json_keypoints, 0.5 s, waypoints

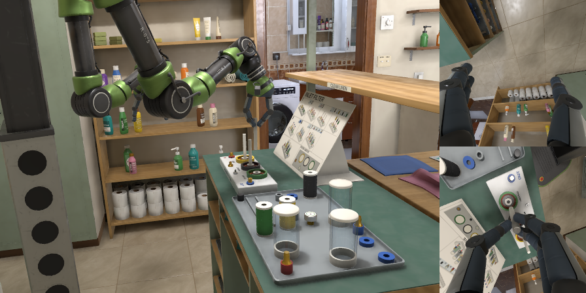R 563 -46 1081, -10 6 -99, -83 54 12, 0, tips 0 -9 146, 12 9 147, -12 7 147. L 344 462 1051, 17 10 -98, -78 62 -7, 126, tips 0 75 145, 12 -74 147, -12 -74 147. Base. Camera -96 -1131 1345, 42 87 -26, 90 -44 -5
{"right": {"points": [574.8, -53.1, 1200.3, 571.0, -51.0, 1080.0, 554.4, -40.2, 1082.3], "thumb": [0.0, -8.9, 145.6], "index": [11.5, 9.4, 146.6], "middle": [-11.5, 6.5, 146.6]}, "left": {"points": [324.4, 449.7, 1168.6, 287.1, 506.8, 1045.9, 401.6, 416.6, 1056.0], "thumb": [0.0, 75.2, 145.4], "index": [11.5, -74.1, 146.5], "middle": [-11.5, -74.1, 146.5]}, "base": [0.0, 0.0, 0.000]}

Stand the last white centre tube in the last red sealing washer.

{"right": {"points": [573.2, -51.2, 1126.6, 571.1, -51.0, 1006.2, 554.4, -40.2, 1008.1], "thumb": [0.0, -4.9, 144.0], "index": [11.5, 6.1, 145.1], "middle": [-11.5, 3.7, 145.3]}, "left": {"points": [323.7, 448.2, 1168.9, 286.9, 506.0, 1046.2, 401.5, 416.0, 1056.4]}}
